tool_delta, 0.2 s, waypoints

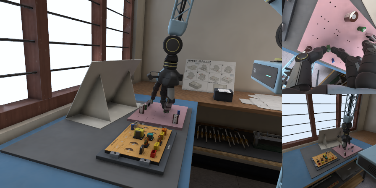R 129 250 848, -2 100 8, -22 -8 97, 11, tips 0 -19 175, 30 107 170, 0 15 177, -30 106 171. Base. Camera 330, 1 23 97, 100 -6 0

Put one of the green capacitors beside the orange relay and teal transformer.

R518470487500500500489t500508497i500492505m500488495r500497502 B500500500
